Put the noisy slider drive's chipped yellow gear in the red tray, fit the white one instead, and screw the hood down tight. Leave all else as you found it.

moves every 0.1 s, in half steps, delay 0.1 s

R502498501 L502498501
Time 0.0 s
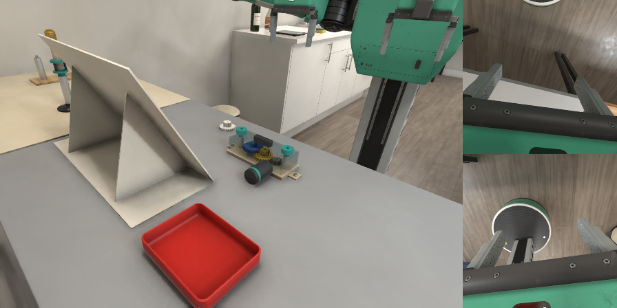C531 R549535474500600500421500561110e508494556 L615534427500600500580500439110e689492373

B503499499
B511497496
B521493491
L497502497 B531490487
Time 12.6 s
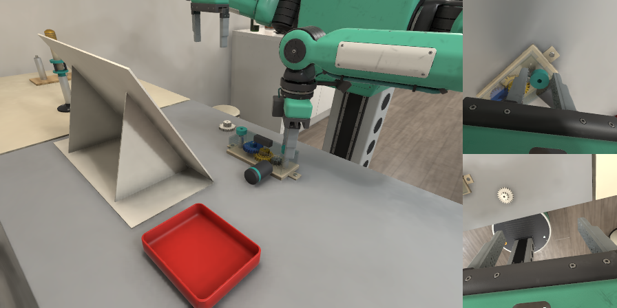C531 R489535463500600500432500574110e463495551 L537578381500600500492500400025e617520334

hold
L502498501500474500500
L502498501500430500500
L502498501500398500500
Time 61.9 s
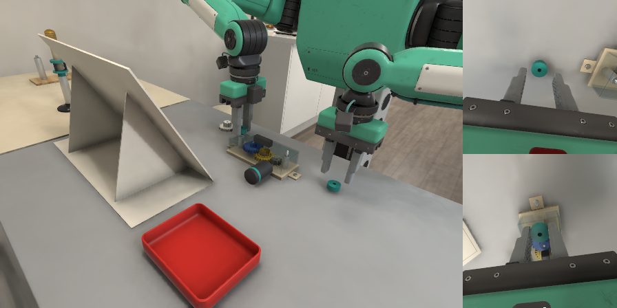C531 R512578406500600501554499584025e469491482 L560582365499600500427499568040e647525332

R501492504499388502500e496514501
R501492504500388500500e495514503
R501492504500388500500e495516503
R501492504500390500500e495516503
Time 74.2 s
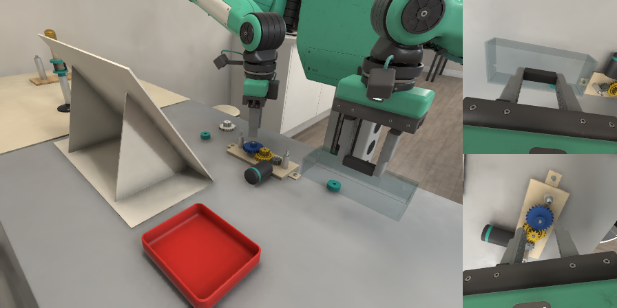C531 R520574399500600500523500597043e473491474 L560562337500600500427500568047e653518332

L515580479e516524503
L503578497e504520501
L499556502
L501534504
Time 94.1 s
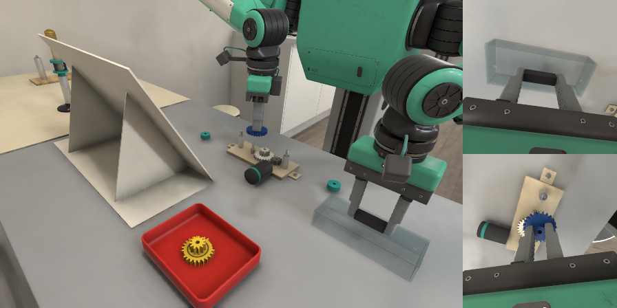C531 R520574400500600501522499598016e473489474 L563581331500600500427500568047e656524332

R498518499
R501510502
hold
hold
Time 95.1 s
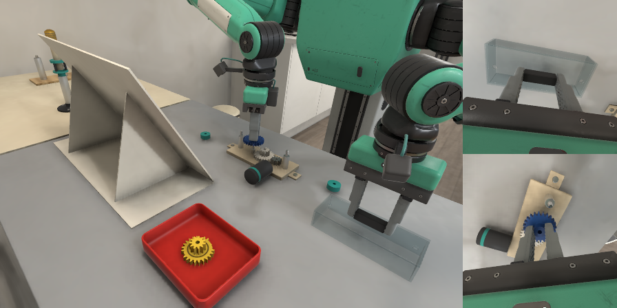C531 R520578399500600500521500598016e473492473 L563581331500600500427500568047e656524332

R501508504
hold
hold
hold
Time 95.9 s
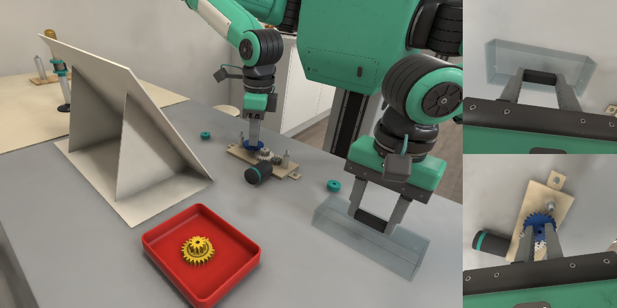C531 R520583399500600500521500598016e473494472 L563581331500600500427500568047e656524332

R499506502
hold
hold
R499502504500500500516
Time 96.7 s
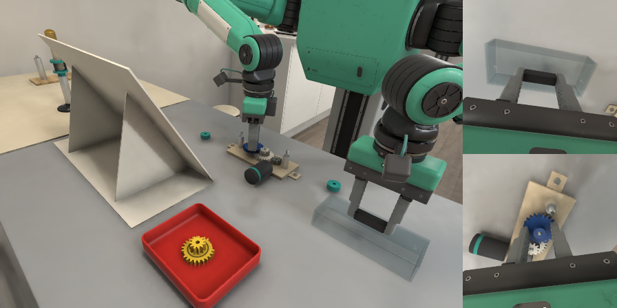C531 R520584399500600500521500598032e473495472 L563581331500600500427500568047e656524332

R501452502 L499450502
R488434511500490500500e495468524 L494422513
R466438529500472500500e484470545 L485408529
R440454545500456500500e471486567 L472422552
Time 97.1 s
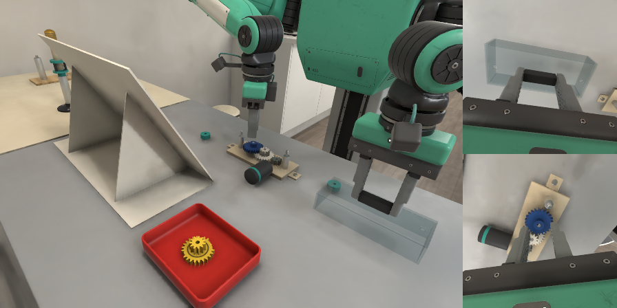C531 R517572402500600500512500599032e471488478 L562567333500600500427500568047e654519332

R422480558500448500500e463504579 L456454576e445482496
R416496564500446500513e464514585 L448482589e432490496
R416500564500444500500e467518586 L447494592e425496500
R424512558500444500500e472526577 L446498594
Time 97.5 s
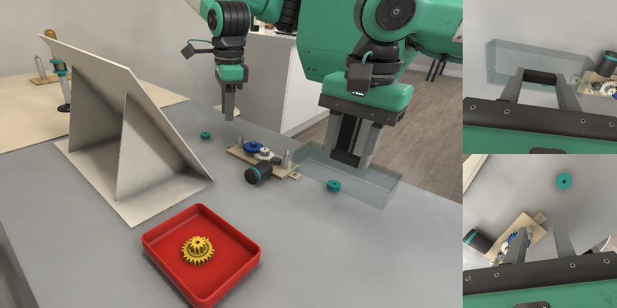C531 R499570414500600500471500596045e463490497 L551561351500600500427500568047e640516331

R432534550500444500500e479530561 L446496596
R453550536501444502500 L446498594
R480554517501444502500 L447498592
R497540503500456500500 L447498592
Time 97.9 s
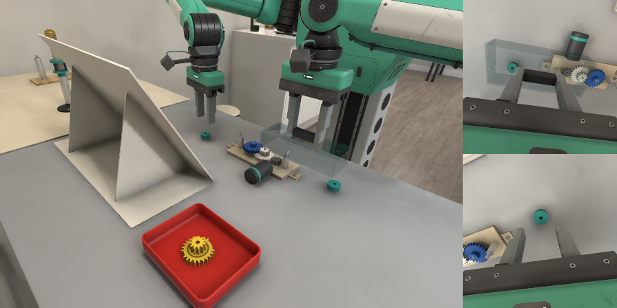C531 R488580422500600500434500575045e460497506 L538560371500600500426500568047e621516333

R502518501500478500500 L449498593
L452508588
L458526577
L471542554
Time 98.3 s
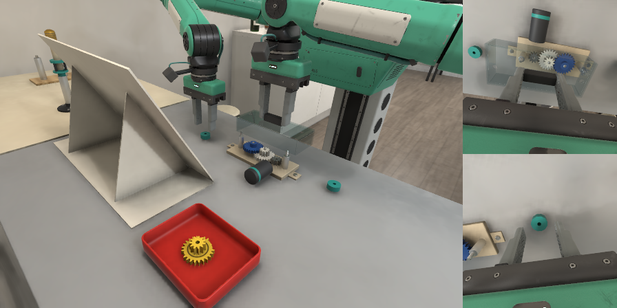C531 R488582422500600500427500568045e460499506 L526563390500600500426500568047e603518339

L488548526
L499542504
L504530499e502514501
L502514499e505504497
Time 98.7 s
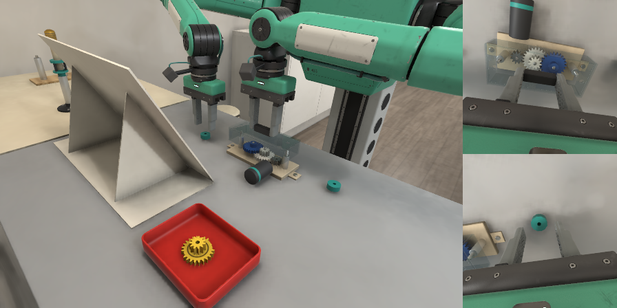C531 R488582422500600500427500568045e460498505 L525573393500600500426500568047e600522340

L502502501500502500500
hold
hold
L502498501
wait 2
L502500499
R504498501
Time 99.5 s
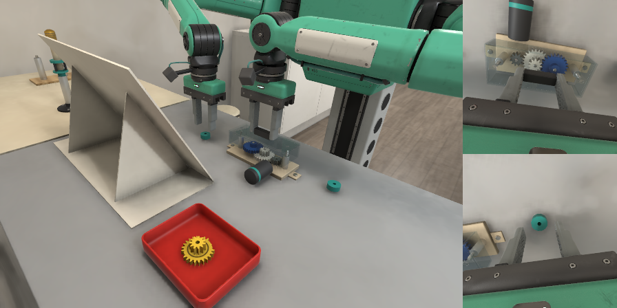C531 R488582422500600500427500568045e460498505 L525573393500600500427500568047e600522340

hold
hold
hold
L502500501
L502504501
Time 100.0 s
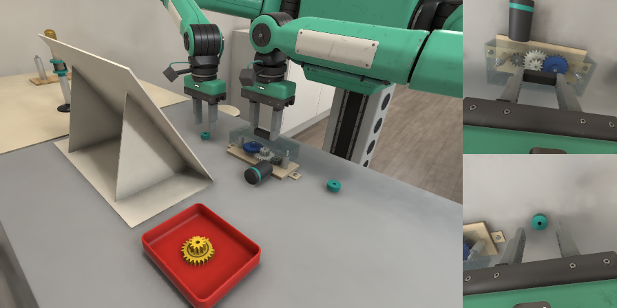C531 R488582422500600500427500568045e460498505 L525574393500600500427500568047e600522340

L502506501
L502506501
L502506501
L502506501
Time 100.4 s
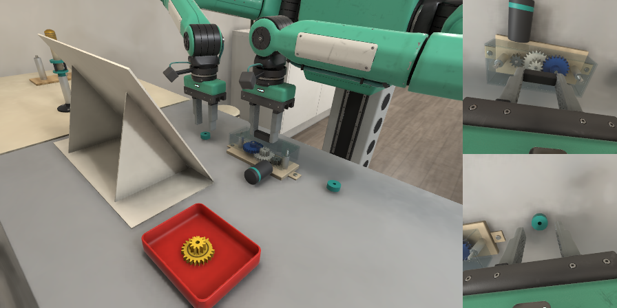C531 R488582422500600500427500568045e460498505 L525575393501600500427501568047e600523340

L502506501
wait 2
R502498501
hold
L502502501
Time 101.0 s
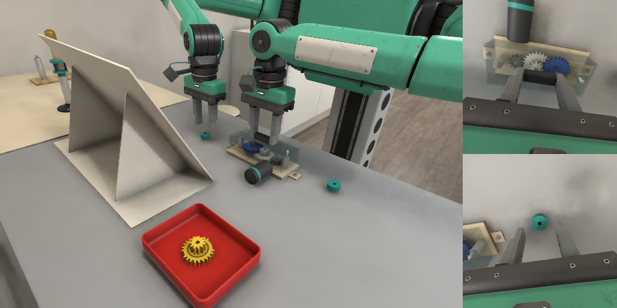C531 R488582422500600500427500568045e460498505 L525576393500600500427500568047e601524340

L502506501
L502508501
L502508501
hold
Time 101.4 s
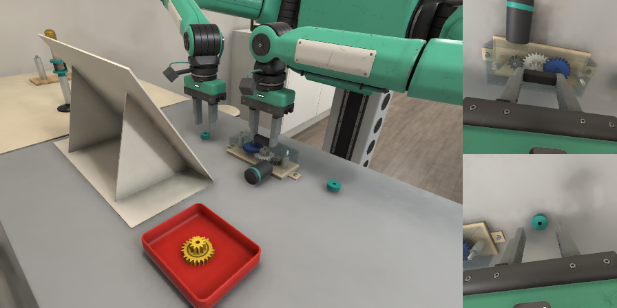C531 R488582422500600500427500568045e460498505 L525578393500600500427500568047e601525340

L502502501
hold
hold
R502512501500500500497 L502502501498500499516
R502524501
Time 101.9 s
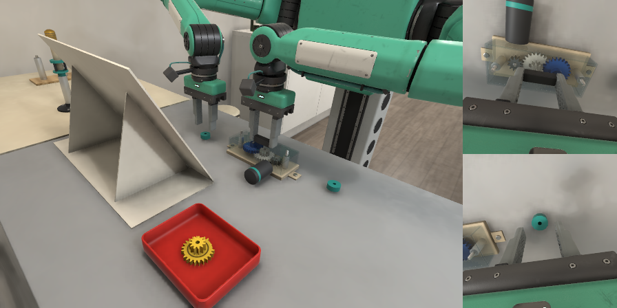C531 R488583422500600500427500568042e459499505 L525578392500600500427500568062e601525340

R502530501 L502500501500500500500
R502528501
R501520502
R501514502
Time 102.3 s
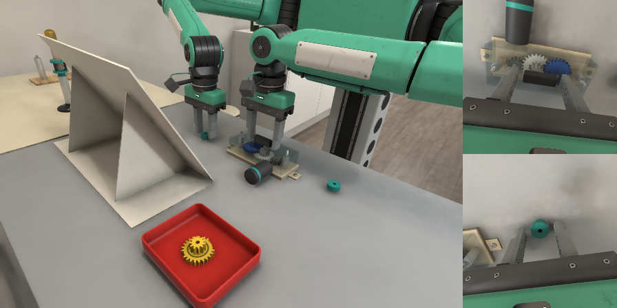C531 R488589422500600500427500568042e459502504 L525579392500600500427500568063e601525340

hold
R502500501
R502498501499500502460
R502498501500500500460
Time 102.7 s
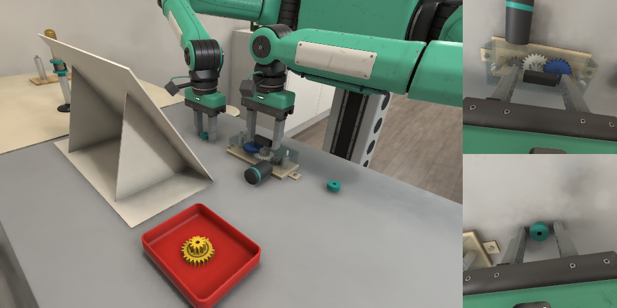C531 R488590422500600500427500568030e459503504 L525579392500600500427500568063e601525340

R502498501500500500470
hold
hold
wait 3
R502472501500492500500 L507468498
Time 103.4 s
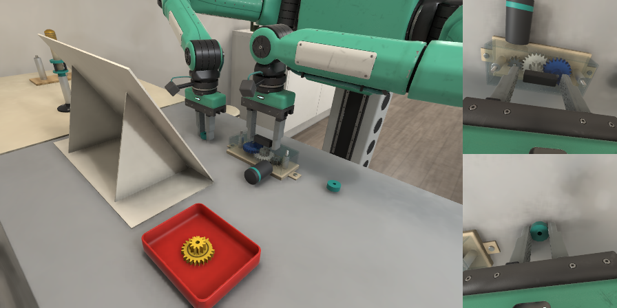C531 R488590422500600500427500568025e459503504 L525579392500600500427500568063e601525340

R502444499500482500500 L516440490
R509420497500460500500e505462506 L543450467
R522410488500440500500e508458494 L571478446
R551430470500432500500e514470462 L585494434
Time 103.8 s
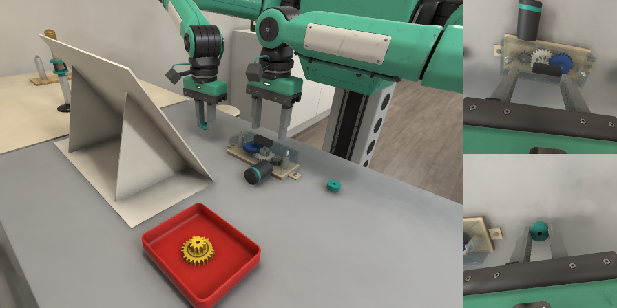C531 R489577421500600500414500550025e460495505 L531570388500600500427500568063e611520336

R575462452502430501500e519484431 L587498433500500500482
R586484445502428501500 L587500433
R583498446500432500500 L584504436
R562512460498446499500 L574520443
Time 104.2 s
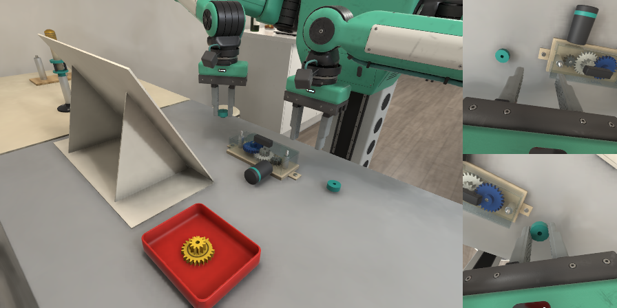C531 R505570411500600501400500499025e465494489 L550570373499600500427499568045e636521331

R538522478498462499500 L560540455
R517522493498478499500 L534552477
R504516499 L511550493
R499508502 L499532502
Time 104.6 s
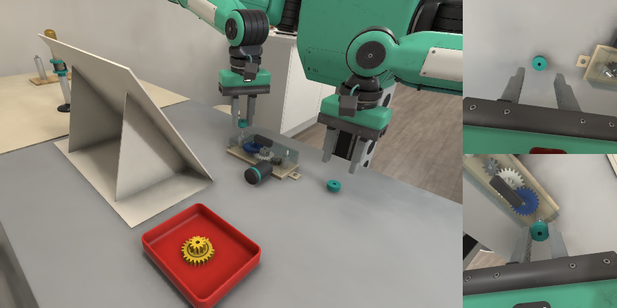C531 R513574406500600500403500474025e466497484 L561579365499600500427500568045e647525332

hold
L501498502
hold
hold
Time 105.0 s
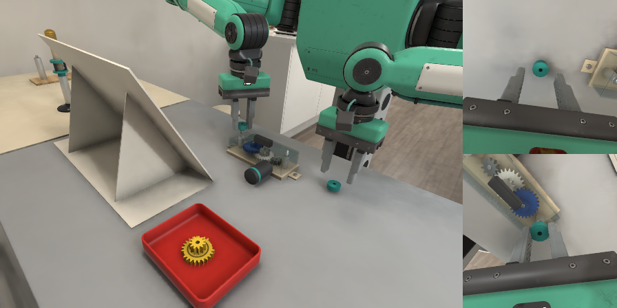C531 R513575406500600500403500474025e466497483 L561582364500600500427500568045e648526332

hold
R499498504 L499498504
R498498506 L497498503
hold
hold
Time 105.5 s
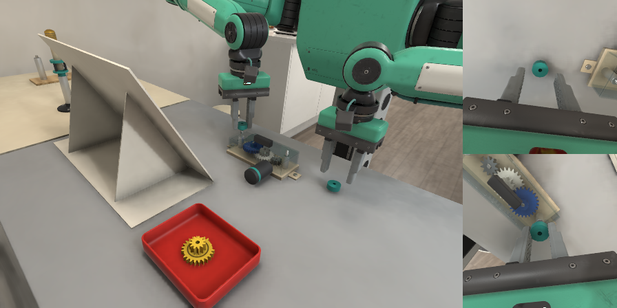C531 R512575406500600500403500474025e466497484 L560582365500600500427500568045e647526332

hold
R499502502
R499506502
R501506502
R501506502
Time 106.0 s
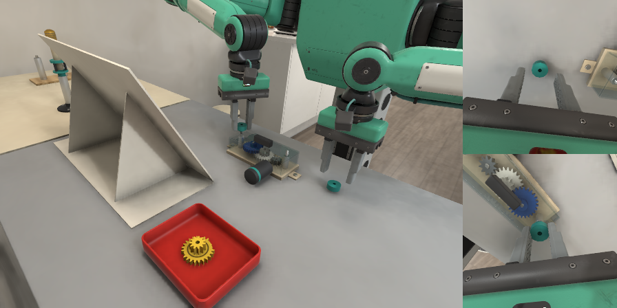C531 R512576406500600500403500474025e466498484 L560582365500600500427500568045e647526332

R501510502
R501510502
R499506502
L501498502
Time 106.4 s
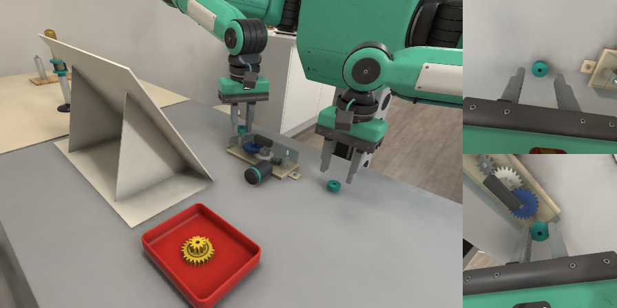C531 R512578407500600500403500474025e466499483 L561582365500600500427500568045e647526332

Le498496499
hold
hold
R499502502500548500500e504494495
R499504502500598500500
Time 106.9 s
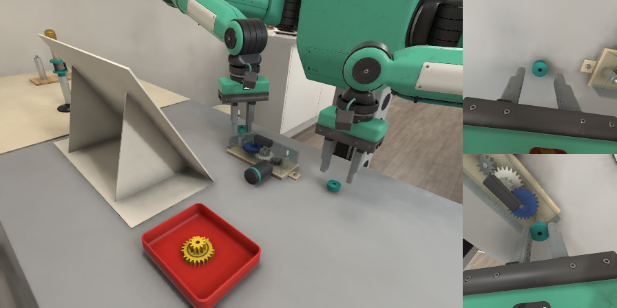C531 R512578407500600500402500479025e466498483 L561582365500600500427500568045e647525332

R499504502500616500500
R499502502500616500500e503492497
R499504502500618500500
R498504501500618500500e506486494
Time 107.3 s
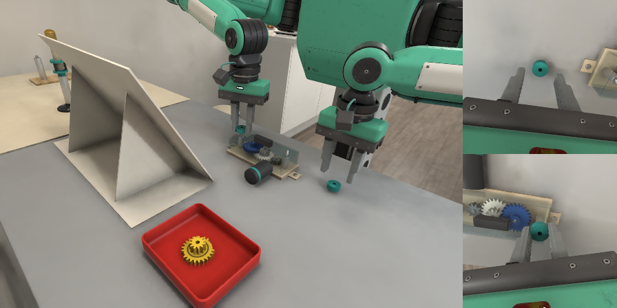C531 R513578406500600500420500560025e467496483 L561582365500600500427500568045e647525332

R498502501500616500500
R498502501500616500500
R497502503500618500500e506488495
R497504503500618500500
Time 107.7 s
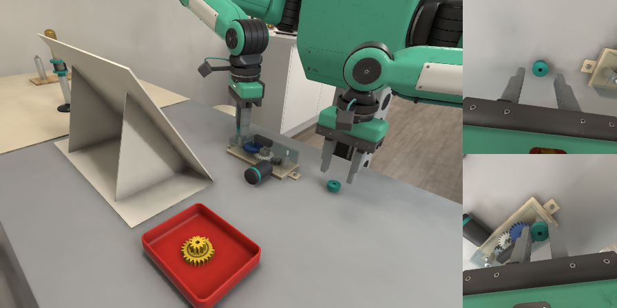C531 R513578406500600500495500600025e468492482 L561582365500600500427500568045e647525332

R497502503500616500500
R497502503498618499500e505486497
R496502505498618499500
R496504505500618500500e508480494
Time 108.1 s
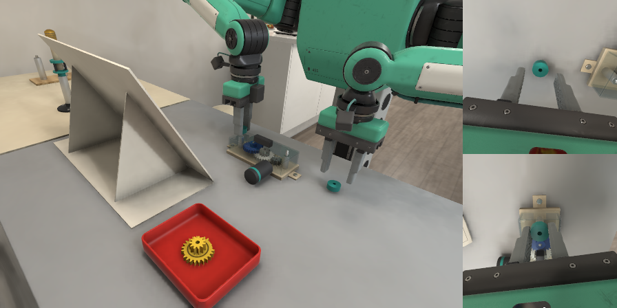C531 R513578406500600500573500568025e470489481 L561582365500600500427500568045e647525332

R498504506500618500500
R498504506500618500500
R498504506500616500500e511482493
R498502506500616500500
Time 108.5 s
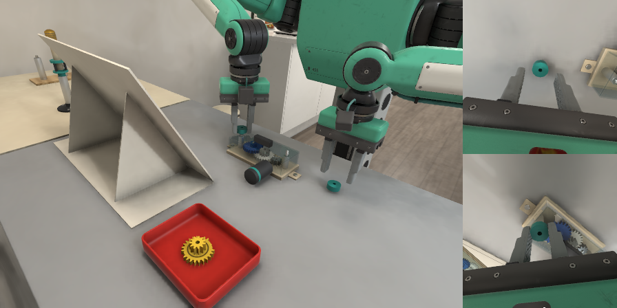C531 R512578406500600500599500487025e472484480 L561582365500600500427500568045e647525332

R500504506501618498500e513478491
R500504506501618498500
R500502506500616500500
R501502504500618500500
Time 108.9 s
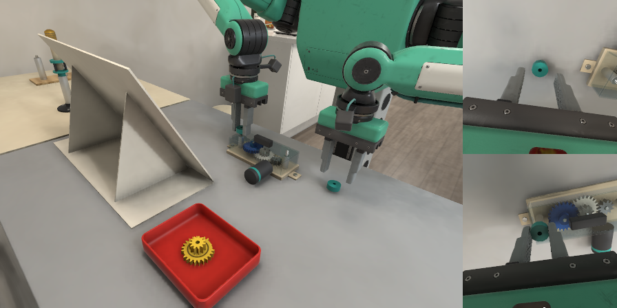C531 R512578406500600500554500416025e475478479 L561582365500600500427500568045e647525332

R501502504501618498500e521474487
R501502504501618498500
R501502504500616500500
R501502502500610500500
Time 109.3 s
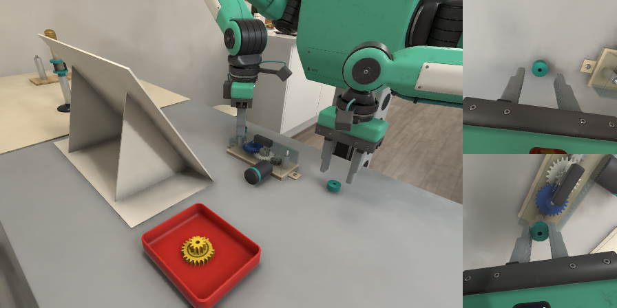C531 R512578406500600500469500405025e480471476 L561582365500600500427500568045e647525332

R501502502500568500500
R501502502498524499500
L499498502
hold
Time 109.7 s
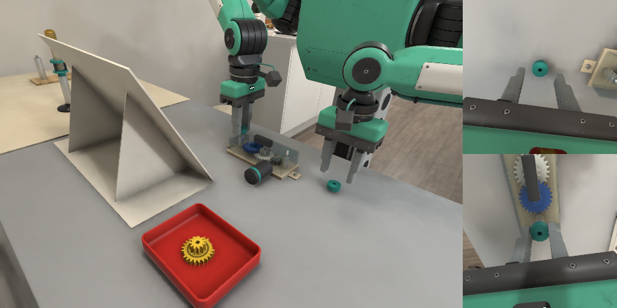C531 R512578406500600500433500425025e482468476 L561582365500600500427500568045e647525332

R499502502500500500512
hold
hold
hold
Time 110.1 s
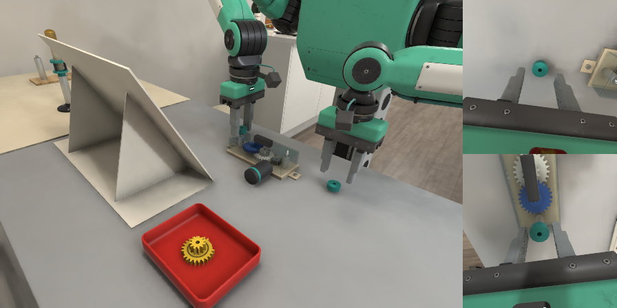C531 R512578406500600501433500425037e482469475 L561582365500600500427500568045e647525332

R501498502498492499500
R501498502498454499500
R501498502500412500500
R499498504500392500500
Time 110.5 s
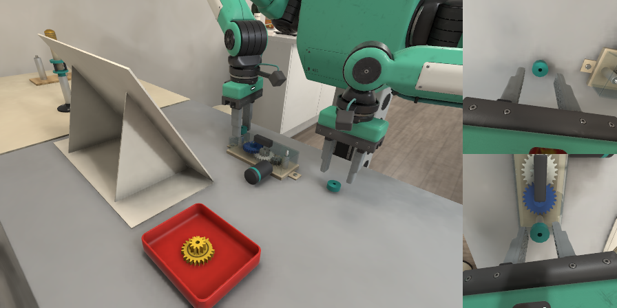C531 R512578406500600500463500407037e479472477 L561582365500600500427500568045e647525331

R499500502500388500500
R501500502500388500500e482530505
R501498502499390502500
R501498502499390502500
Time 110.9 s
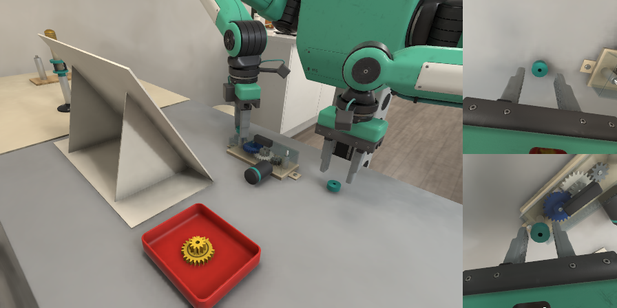C531 R512578406500600500544500410037e475478478 L561582365500600500427500568045e647525332

R501498502500388500500
R499498502500388500500e486528506
R499498502500388500500
R501498502500390500500
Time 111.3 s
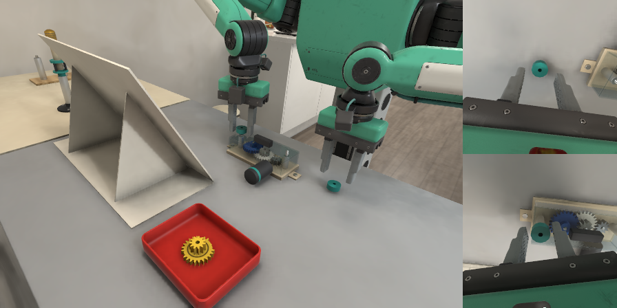C531 R512578406500600500597500475037e472484480 L561582365500600500427500568045e647525332

R501498502500390500500e491522503
R499500502500390500500
R499498502500388500500
R501498502500388500500e493520502
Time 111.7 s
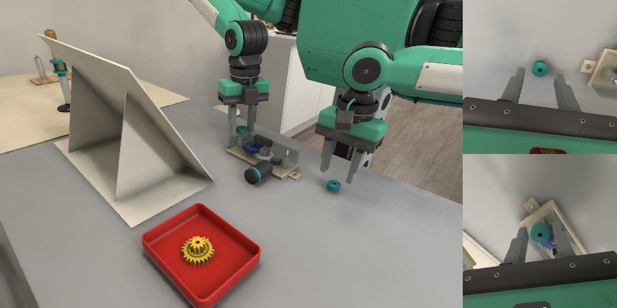C531 R512578406500600500583500555037e470489481 L561582365500600500427500568045e647525332

R501498502500390500500
R501498502500390500500
R499498504500388500500e493518504
R499498502500388500500
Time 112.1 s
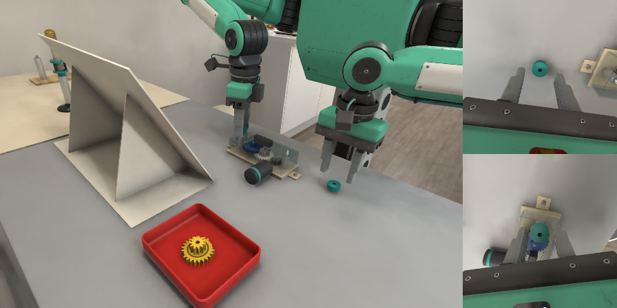C531 R512578406500600500514500599037e468492482 L561582365500600500427500568045e647525332

R501498502500388500500
R501500502500388500500e495516503
R499498502500390500500
R499498502500388500500
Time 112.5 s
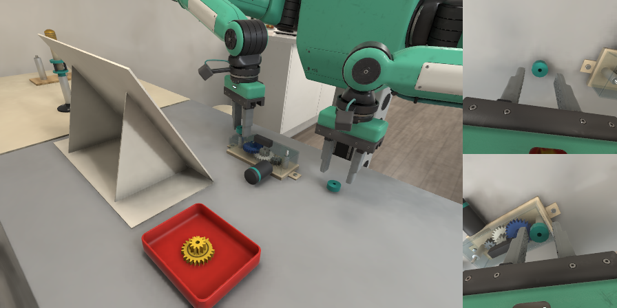C531 R512578406500600500435500576037e467495483 L561582365500600500427500568045e647525332

R501498502500388500500e498512499
R501498502500388500500
R501498502500396500500
R501500502500436500500
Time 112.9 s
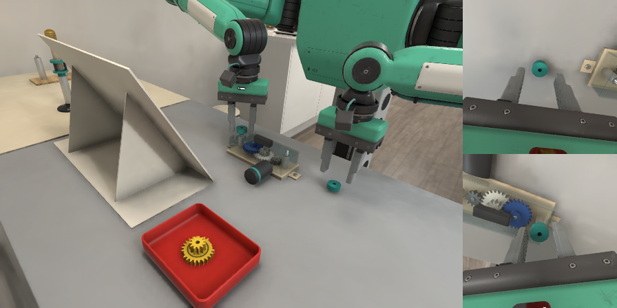C531 R512578406500600500400500504037e466498483 L561582365500600500427500568045e647525332

R499498502499478502463
hold
R501498502
hold
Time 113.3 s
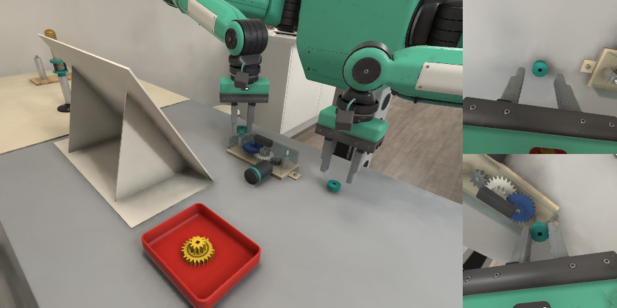C531 R512578406500600500400500494025e466499483 L561582365500600500427500568045e647525332

R499498502500508500500
R499498502500548500500e503492497
R499498502500590500500
R499498502500608500500
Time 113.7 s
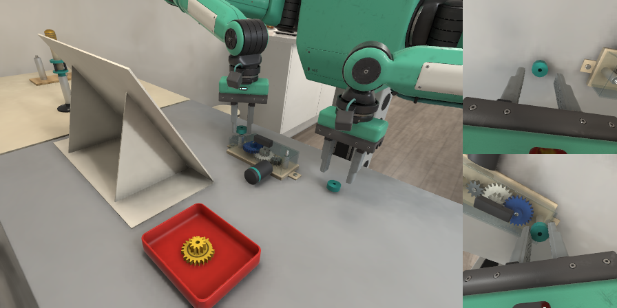C531 R512578406500600500404500528025e467497483 L561582365500600500427500568045e647525332

R499498502500612500500e503488497
R499498502500612500500
R499498504500612500500
R499498504500612500500e505486497
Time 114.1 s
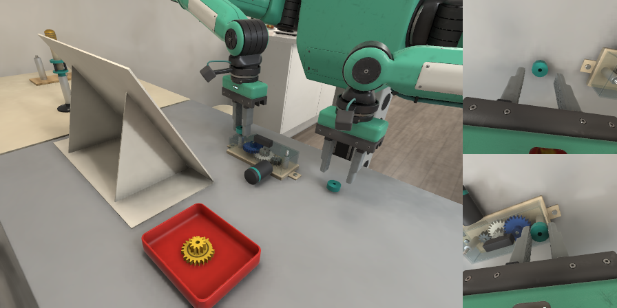C531 R512578406500600500458500591025e467495482 L561582365500600500427500568045e647525332

R499498504500612500500
R499500504500612500500
R499500504500612500500e506484495
R499498504500610500500
